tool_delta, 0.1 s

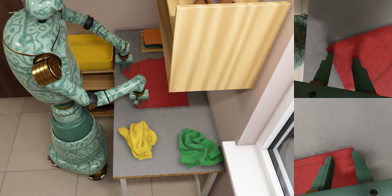R -49 1373 1038, 0 100 0, -100 0 -6, 34. L -153 1372 1340, 0 100 1, 100 0 5, 34. Base. Camera 2193, 0 78 62, 100 0 0

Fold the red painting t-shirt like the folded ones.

R500501501500500500500 L500500501500500500500
